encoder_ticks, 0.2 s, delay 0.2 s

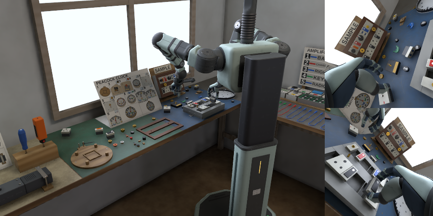R joints 117 -9 24 121 13 40 -5, 419 -26 95, 0 2 -100, 92 40 1, 40, tips 12 13 104, 19 65 105, 6 65 106, -8 36 47. L joints 111 34 36 114 32 34 -23, 498 199 112, -1 0 -100, -100 0 1, 34, tips 12 -16 104, 20 -63 105, 5 -63 105, -8 -34 56. Torso joints 815. Base. Camera -1175 841 800, 87 -28 -40, -31 -95 -2
3378,1942,2322,3420,2200,2508,1996,40,12,13,104,19,65,105,6,65,106,-8,36,47,3312,2440,2452,3349,2408,2439,1790,34,12,-16,104,20,-63,105,5,-63,105,-8,-34,56,815,0,0,2048

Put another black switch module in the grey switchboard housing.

3344,1927,2314,3400,2217,2526,2011,24,14,35,99,18,54,103,6,54,103,-8,36,47,3312,2440,2452,3349,2408,2439,1790,34,13,-17,104,20,-62,106,6,-62,105,-8,-34,56,815,0,0,2048
